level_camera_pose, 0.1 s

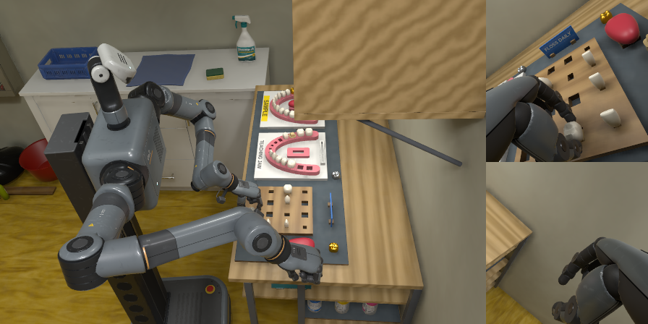R 59 940 580, 0 100 -1, 100 0 1, 13, tips 17 26 123, 25 66 125, 6 44 75, -13 40 67. L -85 1221 1042, 1 100 0, -99 1 -16, 12, tips 17 -26 123, 25 -65 125, 6 -44 75, -13 -40 67. Camera 1270, -7 69 72, 100 9 0
R515735395500600499600500501013t500500500i500500500m500500500r500500500 L479805510501600500401501484012t500500500i500500500m500500500r500500500

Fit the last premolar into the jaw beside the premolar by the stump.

Rt500499500m500499500 L479804510501600500401501484011t500499500i500502500
